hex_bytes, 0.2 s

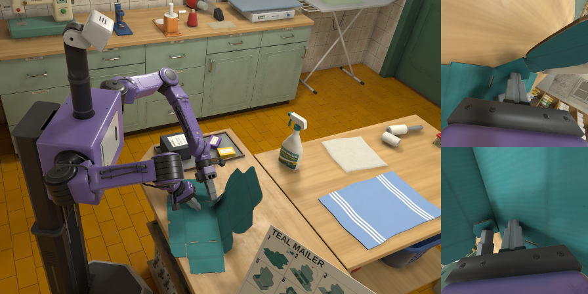R 24 1245 1188, 62 78 9, -77 62 -12, 0. L 87 1217 1217, 34 62 -71, 26 -79 -56, 0. Base. Camera 2111, 6 62 79, 100 -9 0

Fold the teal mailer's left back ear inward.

7FF7FD7FA800800800FFF81880D83B8038357E4FFF800800800
